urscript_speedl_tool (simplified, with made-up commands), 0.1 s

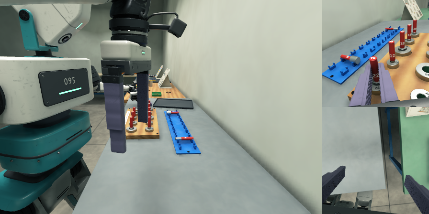R -56 141 310, 0 100 0, -19 0 -98, 128. L -75 302 1069, 60 27 -75, -78 0 -63, 14. Base. Camera 367, 1 29 96, 100 -2 0

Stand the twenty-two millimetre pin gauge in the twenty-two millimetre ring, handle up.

right: speedl(in_tool([0.000, 0.000, 0.000, 0.00, 0.00, 0.00]), a=5)
right: rq_move(0)
left: speedl(in_tool([0.000, 0.000, 0.000, 0.00, 0.00, 0.00]), a=5)
left: rq_move(193)
set_base([0.000, 0.000, 0.00])
